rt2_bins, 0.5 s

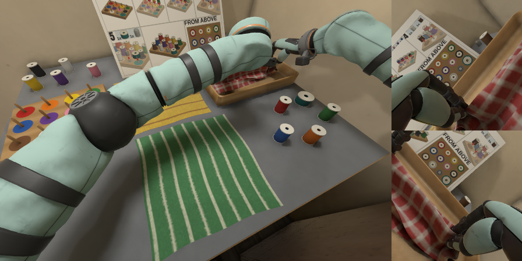R 786 -252 40, 25 12 -96, 86 42 28, 0, tips 12 38 104, 19 44 106, 3 42 105. L 752 -80 46, 31 8 -95, -92 -22 -32, 0, tips 11 -37 103, 18 -41 105, 3 -38 105. Base. Head 0 28. Camera 305 -2 314, 60 0 -80, 0 -100 0

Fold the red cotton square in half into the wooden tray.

0 124 126 141 130 125 126 255 128 128 128 128 128 128 128 128 128 120 125 157 130 120 128 255 128 128 128 128 128 128 128 128 128 128 128 128 128 128
